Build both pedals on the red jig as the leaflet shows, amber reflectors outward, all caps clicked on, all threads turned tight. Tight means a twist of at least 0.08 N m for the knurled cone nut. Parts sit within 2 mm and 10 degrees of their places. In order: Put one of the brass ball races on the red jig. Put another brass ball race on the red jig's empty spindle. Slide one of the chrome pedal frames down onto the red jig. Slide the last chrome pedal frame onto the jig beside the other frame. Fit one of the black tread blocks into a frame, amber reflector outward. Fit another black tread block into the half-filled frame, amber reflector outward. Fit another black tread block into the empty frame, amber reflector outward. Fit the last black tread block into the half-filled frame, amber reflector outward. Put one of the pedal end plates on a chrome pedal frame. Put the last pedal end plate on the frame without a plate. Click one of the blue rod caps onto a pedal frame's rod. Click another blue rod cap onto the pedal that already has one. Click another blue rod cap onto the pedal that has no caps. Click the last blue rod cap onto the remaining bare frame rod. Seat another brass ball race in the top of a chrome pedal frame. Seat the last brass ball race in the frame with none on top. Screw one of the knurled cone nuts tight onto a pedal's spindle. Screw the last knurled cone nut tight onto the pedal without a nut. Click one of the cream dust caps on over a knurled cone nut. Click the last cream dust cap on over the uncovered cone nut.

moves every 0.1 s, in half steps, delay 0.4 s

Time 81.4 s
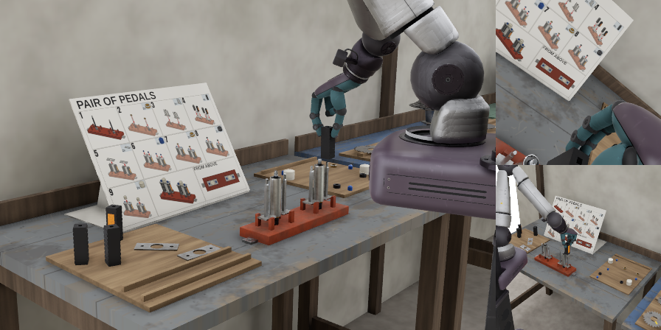C514 R544569603501600500427500568017t515530624i524561626m506562625r490543556l478542551e532459532

R502500499
hold
hold
R501498498
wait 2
R502500499
hold
R504504501499504502500
R503506503499508504500
R503508503499508504500
R504508501499506504500
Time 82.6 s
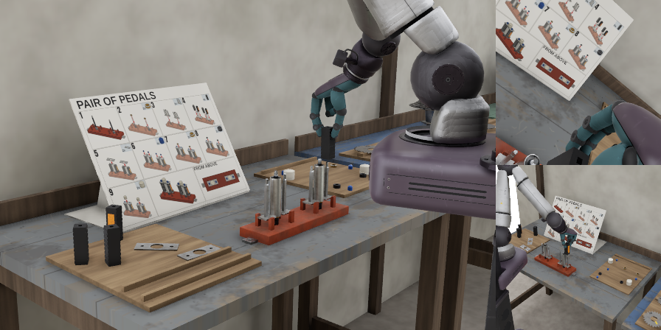C514 R544569603501600500427500568017t515530624i524561626m506562625r490543556l478542551e531459531

R502508499
R502508499
R502508501
R502508501
R502508501
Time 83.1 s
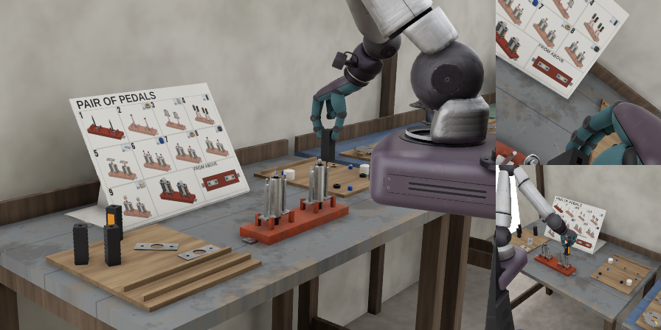C514 R544571603499600499430499571017t515530624i524561626m506562625r490543556l478542551e531460533

R502506501
R502504499
hold
hold
Rt503514496i499491497
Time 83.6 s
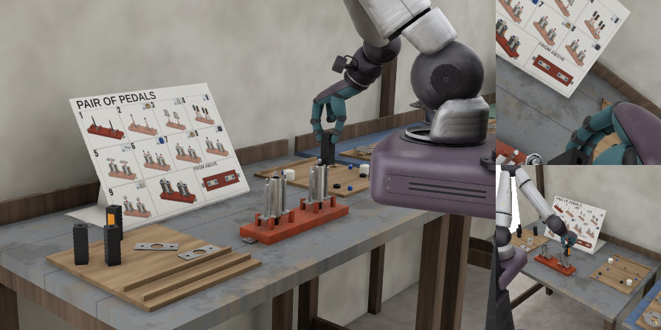C514 R544573604498600499430499571017t515530624i524561626m506562625r490543556l478542551e530461535

hold
hold
R502502501
R502504501
R502508501
R502512499
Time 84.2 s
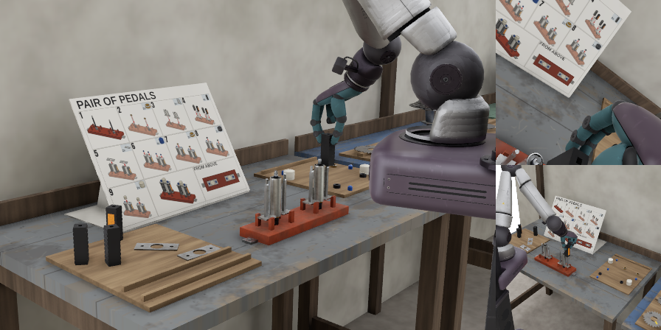C514 R544573604498600499430499571017t516529624i524561626m506562625r490543556l478542551e530462535

R502520499
R501532498
R500546500
R502560501
R504562499
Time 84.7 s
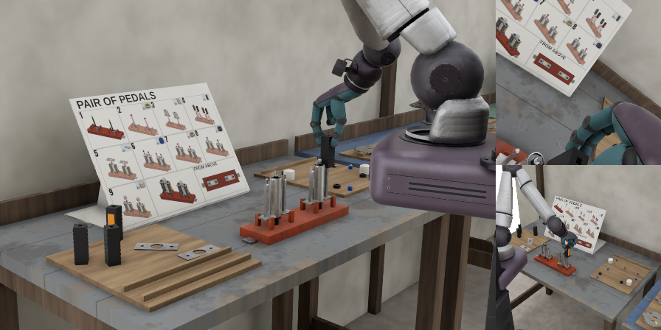C514 R544574604498600499430499571017t516529624i524561626m506562625r490543556l478542551e529463537

R504558499
R502544499
R502532499
R502522499
R502516499
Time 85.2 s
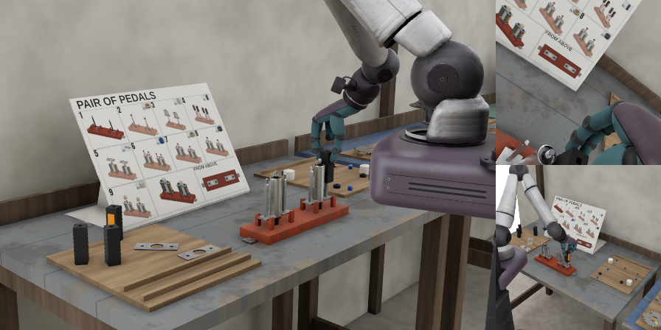C514 R544584604498600499430499571017t516529624i524561626m506562625r490543556l478542551e523470545

hold
hold
hold
Rt501510497i499494498m500496499
R500498500t500503500i500498500m500499500
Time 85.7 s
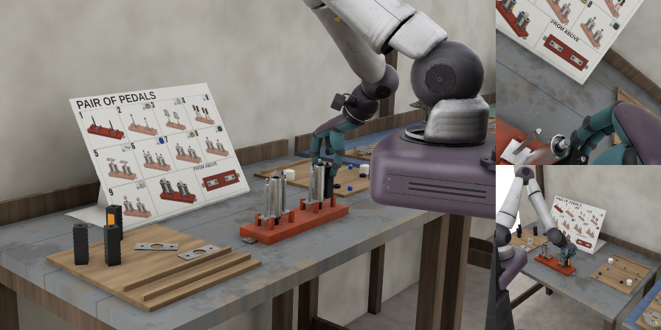C514 R544591604498600499430499571017t516529624i524561626m506562625r490543556l478542551e520476550

R500496500t500499500i500501500m500501500
R502492499t500497500i500503500m500504500
R502490499t500495500i500507500m500506500
R502484499t500491500i500512500m500509500r500499502l500500503
R502476499t500495500i500508500r500498506l501498505
R501464498m500504500r500498504l501497505
R492444491500502500500r500498506l501498504
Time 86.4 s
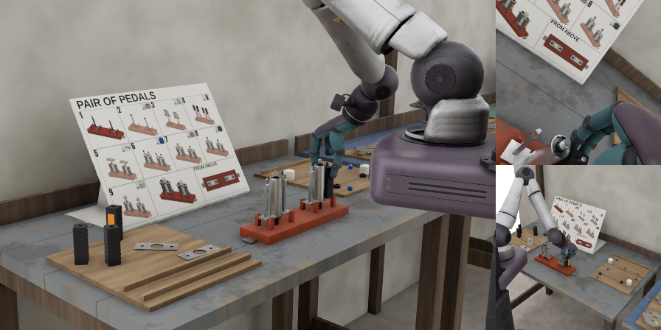C514 R544591604498600499430499571020t515528625i524562626m506563625r490543556l478542551e520476550

R480428484500506500500r500499505l500500503
R453426461500514500500l500500502e545424369
R428434441500522500500l500500502e557424342
R408454425500536500500r500500501e572432334
R399472418500548500500e579446346
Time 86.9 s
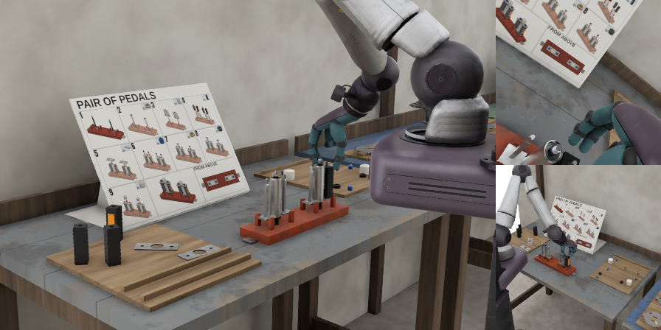C514 R544586603498600499430499571037t515521625i524572626m506572625r490541561l479539556e523471545

R397490413500558500500e576464372
R395500410501562498500
R393506410501564498500
R393510412501566498500
R393514412500568500500
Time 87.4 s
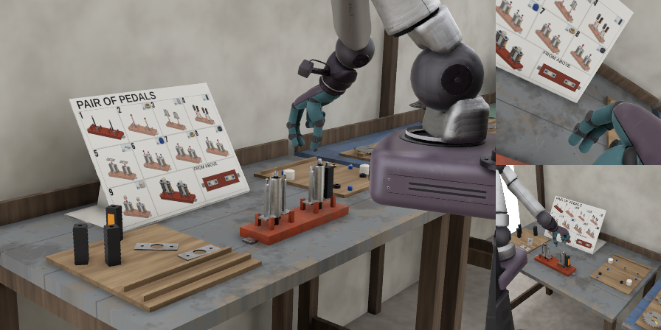C514 R529573592498600500445499583037t515521625i524572626m506572625r490540566l478539559e536456515

R393520410500568500500e461522492
R394524408498568499500e443532504
R393526410499568498500e430538519
R395526410499566498500e422546531
R395526412498566499500e416554538
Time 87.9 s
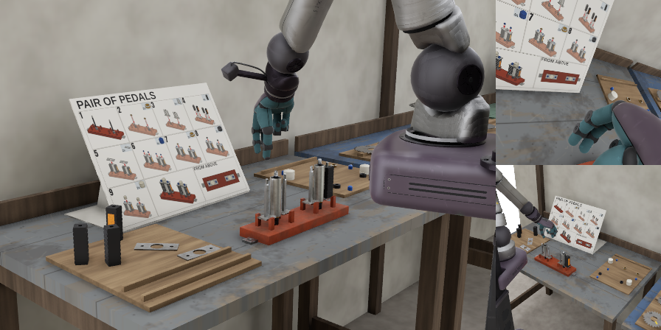C514 R506574574499600501488499599037t515521625i524572626m506572625r490540566l478539559e544453502

R395526412498566499500e412564543
R395526412498568499500e409574548
R395526412498566499500e409588554
R395526412498566499500e411600555
R394526414498560501500e413612553
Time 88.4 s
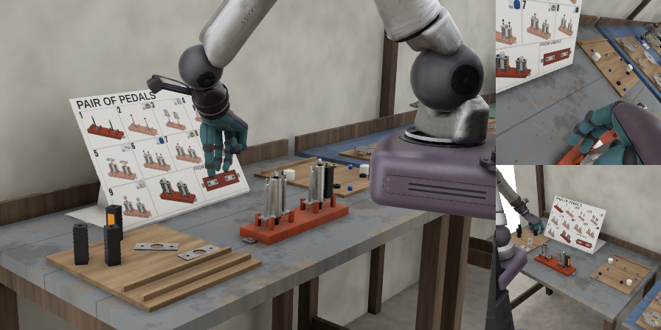C514 R483580554500600502536499593037t515521625i524572626m506572625r490540566l478539559e529461505

R395526417498552501500e420622545
R405526426498538501500e432622534
R419524436500526500500e446618521
R439520453500514500500e459600513
R458516467e474576509
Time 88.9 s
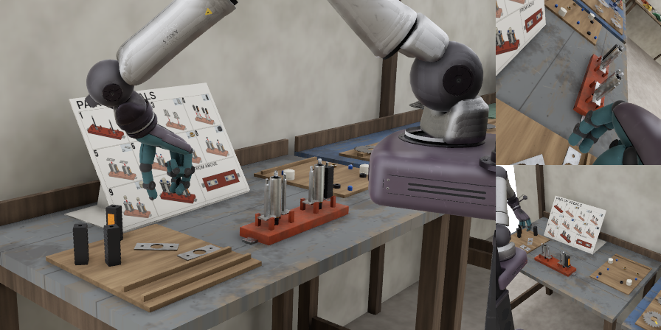C514 R460585535501600501575499566037t515521625i524572626m506572625r490540566l478539559e510480515

R475512480499502502500e484552506
R485508487e491534503
hold
hold
hold
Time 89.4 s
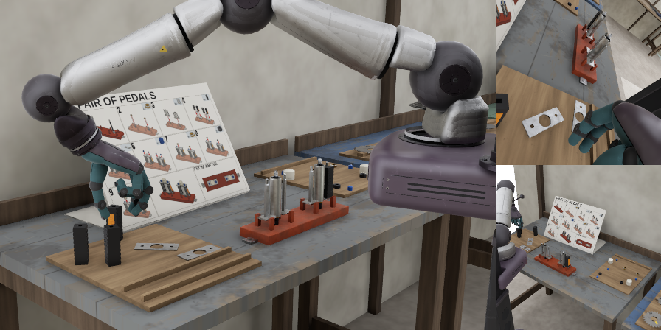C514 R444590523501600501587499550037t515521625i524572626m506572625r490540566l478539559e499502520

hold
R501514504499504502500
R502528507499506502500
R502536507
R503534505
R503526503e497524512
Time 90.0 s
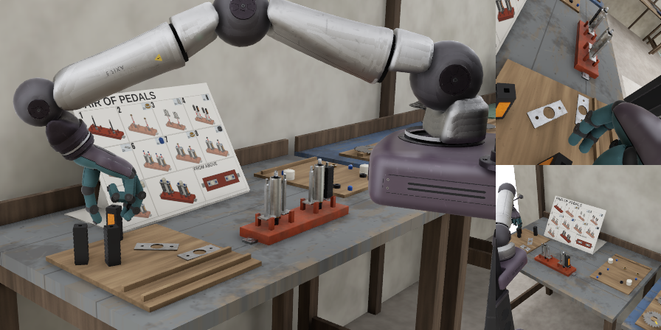C514 R441592520501600500587499550037t515521625i524572626m506572625r490540566l478539559e498506521

R503520503e497522512
Re496518513
hold
hold
hold
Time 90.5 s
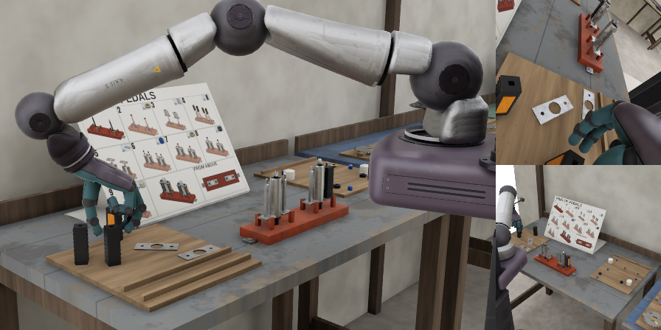C514 R441598521500600500588500547037t515521625i524572626m506572625r490540566l478539559e497510522

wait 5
Rt500506500i500493500m500495500
R504500501
Ri500493500m500495500
Rt500505500i499493500m500495500
Rt499505500i500493500m500495500
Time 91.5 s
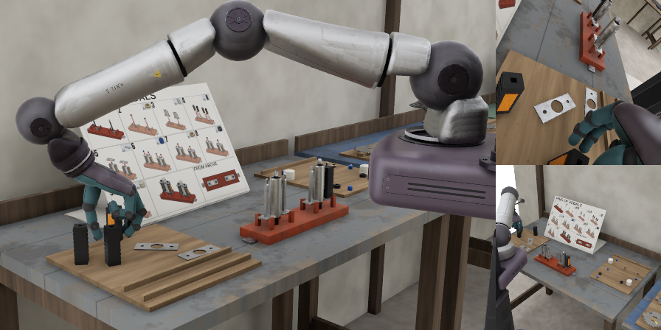C514 R441599521500600500588500547037t515521625i524572626m506572625r490540566l478539559e496512523

Rt499505500i500493500m500495500
Rt500500499i500498499m500495500
Rt501504499i499496499m500499500
Rt502511497i499494498m500497498r500500499l501500499
Rt502517496i499492498m500496498r500500497l501500497
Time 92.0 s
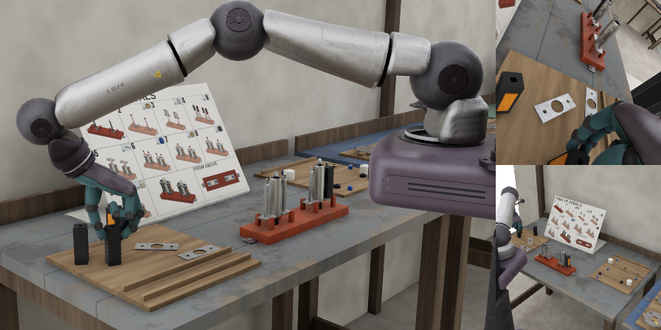C514 R441600521500600500588500547022t515528625i524563626m506566625r490540566l478539559e496512524

Rt502518495i498491497m500494497
Rr500500497
R502490501i498490497r500500497l501500498
R503482503t502516496l501501498
R508472507r500500497l500500498
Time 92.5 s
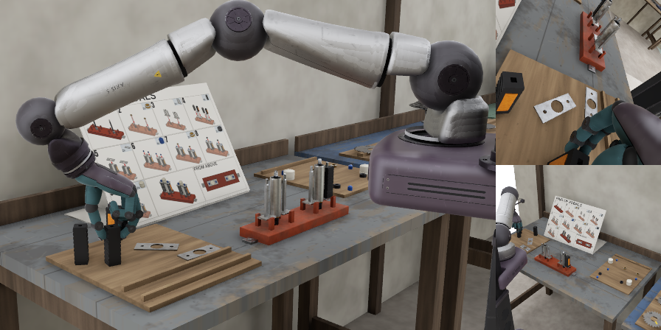C514 R441600521500600500588500547018t515528625i524560626m507562625r490540565l479539559e496512524

R516468517r500500497l500500498
R533462537499494502500
R554458558500486500500r500501498l500501498
R571456575500472500500e548390550
R585456586500458500500
